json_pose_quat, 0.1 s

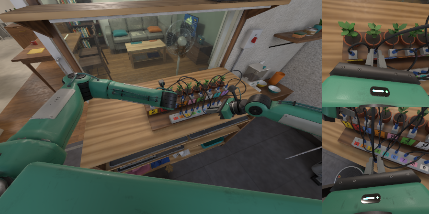R 536 -213 144, 39 60 -70, 84 -55 -1, 11. L 601 46 122, 67 16 -72, 23 -97 0, 11. Base. Head 6 49. Camera 133 7 604, 65 8 -76, 11 -99 0
{"right": {"position": [0.536, -0.213, 0.144], "rotation": [0.186, -0.812, -0.437, -0.339], "gripper": 0.011}, "left": {"position": [0.601, 0.046, 0.122], "rotation": [0.044, -0.921, -0.108, -0.371], "gripper": 0.011}, "base": [0.000, 0.000, 0.000], "head": [0.113, 0.854]}

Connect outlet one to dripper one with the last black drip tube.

{"right": {"gripper": 0.000}, "left": {"position": [0.600, 0.046, 0.115], "gripper": 0.000}, "head": [0.115, 0.853]}
